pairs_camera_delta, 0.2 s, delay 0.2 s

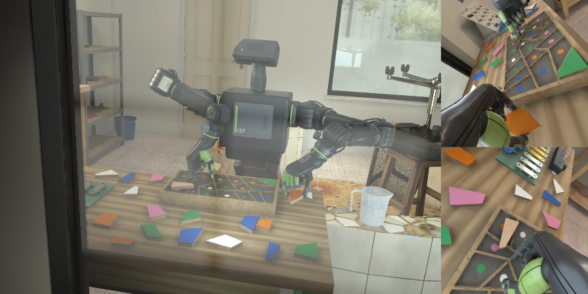R -57 104 1400, 26 96 11, -92 21 33, 22, tips 15 21 125, 15 72 126, 7 43 74, -10 41 66, -22 39 59. L 239 147 1327, -5 96 27, 99 1 15, 27, tips 15 -17 124, 15 -74 125, 6 -44 68, -10 -40 61, -21 -40 55. Base. Camera 559, 5 -96 -28

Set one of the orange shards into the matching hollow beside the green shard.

R: position x=+0 y=+0 z=+0 grip=-1 thumb thumb_x=+0 thumb_y=+0 thumb_z=+0 index index_x=+0 index_y=+0 index_z=+0 middle middle_x=+0 middle_y=+0 middle_z=+0 ring ring_x=+0 ring_y=+0 ring_z=-1 little little_x=+1 little_y=+0 little_z=-1 | L: position x=-47 y=-54 z=+47 rotation rx=+1.7 ry=-28.6 rz=-8.2 grip=-15 thumb thumb_x=+0 thumb_y=-12 thumb_z=-2 index index_x=+1 index_y=+11 index_z=-2 middle middle_x=+0 middle_y=+0 middle_z=-4 ring ring_x=+0 ring_y=-1 ring_z=-4 little little_x=+0 little_y=-1 little_z=-3 | base forward=+0 left=+0 turn_left=+0.0
